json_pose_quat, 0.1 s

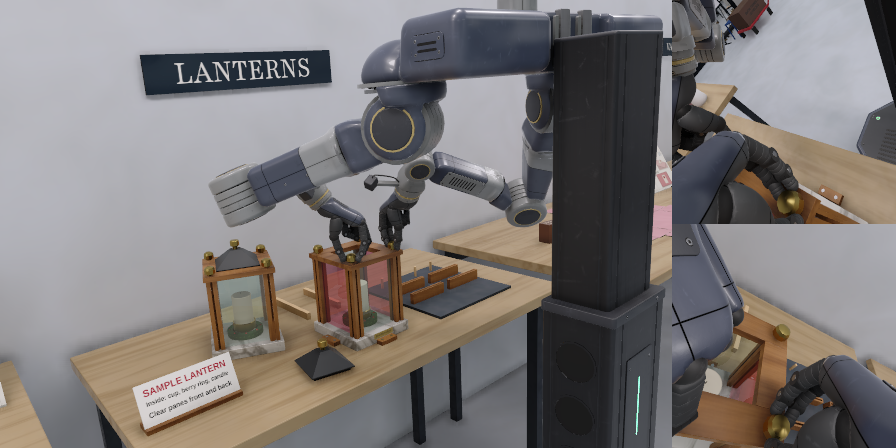R 438 -88 226, 1 0 -100, 95 -31 0, 17, tips 15 30 124, 24 63 125, 6 61 125, -10 43 56, -22 42 51. L 441 44 226, 0 0 -100, 57 82 0, 18, tips 14 -30 125, 24 -64 125, 7 -63 125, -10 -43 56, -22 -42 51. Base. Camera -505 792 591, 78 -59 -23, -62 -78 -8
{"right": {"position": [0.438, -0.088, 0.226], "rotation": [0.000, 0.811, 0.585, 0.004], "gripper": 0.017, "thumb": [0.015, 0.030, 0.124], "index": [0.024, 0.063, 0.125], "middle": [0.006, 0.061, 0.125], "ring": [-0.010, 0.043, 0.056], "little": [-0.022, 0.042, 0.051]}, "left": {"position": [0.441, 0.044, 0.226], "rotation": [0.000, -0.299, -0.954, -0.001], "gripper": 0.018, "thumb": [0.014, -0.030, 0.125], "index": [0.024, -0.064, 0.125], "middle": [0.007, -0.063, 0.125], "ring": [-0.010, -0.043, 0.056], "little": [-0.022, -0.042, 0.051]}, "base": [0.000, 0.000, 0.000]}

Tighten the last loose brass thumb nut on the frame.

{"right": {"position": [0.440, -0.088, 0.227], "rotation": [0.001, 0.782, 0.624, -0.001], "gripper": 0.020, "thumb": [0.015, 0.028, 0.124], "index": [0.024, 0.065, 0.125], "middle": [0.006, 0.064, 0.125], "ring": [-0.011, 0.042, 0.056], "little": [-0.021, 0.042, 0.052]}, "left": {"position": [0.441, 0.044, 0.227], "rotation": [0.001, -0.274, -0.962, -0.001], "gripper": 0.021, "thumb": [0.014, -0.028, 0.125], "index": [0.024, -0.066, 0.125], "middle": [0.007, -0.065, 0.125], "ring": [-0.011, -0.042, 0.057], "little": [-0.021, -0.041, 0.052]}}
